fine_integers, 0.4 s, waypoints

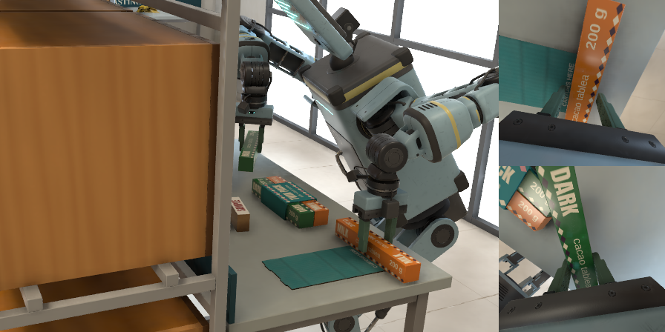R 397 55 97, 0 0 -100, 96 -27 0, 39. L 210 562 33, 0 1 -100, -96 -27 0, 56. Base. Camera 762 1851 656, -19 -93 -32, -98 18 5
39688,5502,9726,25024,18901,-3,3927,20993,56171,3286,-24966,18971,15,5635,0,0,0

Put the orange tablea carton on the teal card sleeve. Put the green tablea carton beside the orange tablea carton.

39670,5489,9803,25023,18903,6,3600,23515,52751,7726,-24665,19880,-667,9635,0,14,4
